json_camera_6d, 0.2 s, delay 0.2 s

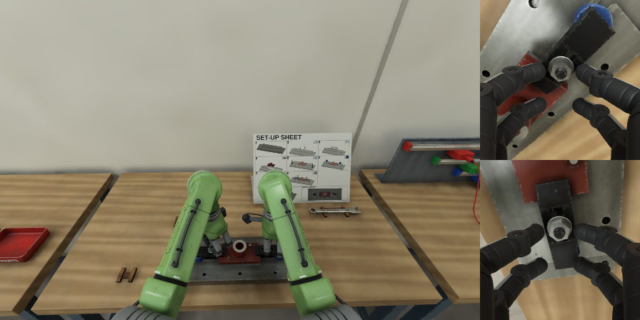R 105 271 680, 7 82 57, 12 -58 81, 26, tips 18 -21 146, 18 21 146, -18 21 146, -18 -21 146. L -76 266 688, 5 79 61, -65 -44 62, 26, tips 18 21 146, 18 -21 146, -18 -21 146, -18 21 146. Base. Camera 704, 0 -81 -58
{"right": {"position": [0.105, 0.271, 0.680], "rotation": [-0.990, -0.016, 0.140, 0.124, -0.575, 0.808], "gripper": 0.026, "thumb": [0.018, -0.021, 0.146], "index": [0.018, 0.021, 0.146], "middle": [-0.018, 0.021, 0.146], "ring": [-0.018, -0.021, 0.146]}, "left": {"position": [-0.076, 0.266, 0.688], "rotation": [-0.755, 0.433, -0.492, -0.653, -0.437, 0.618], "gripper": 0.026, "thumb": [0.018, 0.021, 0.146], "index": [0.018, -0.021, 0.146], "middle": [-0.018, -0.021, 0.146], "ring": [-0.018, 0.021, 0.146]}, "base": [0.000, 0.000, 0.000]}

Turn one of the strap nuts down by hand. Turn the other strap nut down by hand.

{"right": {"position": [0.099, 0.262, 0.693], "rotation": [-0.677, 0.481, -0.558, -0.735, -0.392, 0.554], "gripper": 0.026, "thumb": [0.018, -0.022, 0.147], "index": [0.018, 0.021, 0.147], "middle": [-0.018, 0.021, 0.147], "ring": [-0.018, -0.020, 0.146]}, "left": {"position": [-0.091, 0.262, 0.693], "rotation": [0.091, 0.633, -0.769, -0.996, 0.054, -0.074], "gripper": 0.026, "thumb": [0.018, 0.022, 0.146], "index": [0.018, -0.021, 0.146], "middle": [-0.018, -0.021, 0.146], "ring": [-0.018, 0.021, 0.146]}, "base": [0.000, 0.000, 0.000]}
